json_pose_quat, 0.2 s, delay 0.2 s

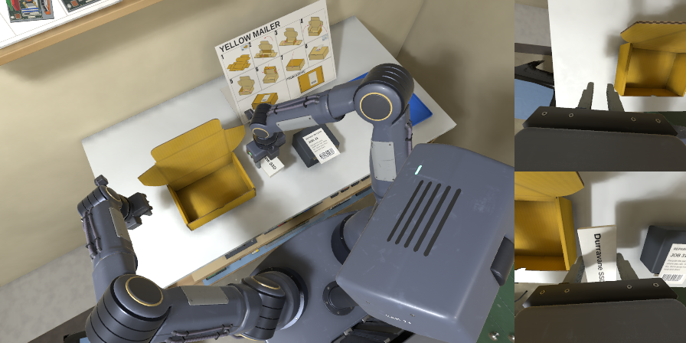R 426 -47 120, -1 -1 -100, 9 -100 1, 57. L 440 356 172, 13 -14 -98, -3 -99 14, 24. Base. Camera 30 188 1078, 36 -18 -92, -52 -86 -3
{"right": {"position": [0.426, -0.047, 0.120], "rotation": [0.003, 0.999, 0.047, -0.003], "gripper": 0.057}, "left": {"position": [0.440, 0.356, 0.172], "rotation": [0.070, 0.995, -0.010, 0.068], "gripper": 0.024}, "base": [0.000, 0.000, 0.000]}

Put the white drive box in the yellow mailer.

{"right": {"position": [0.443, 0.075, 0.118], "rotation": [0.003, 1.000, -0.014, -0.001], "gripper": 0.047}}
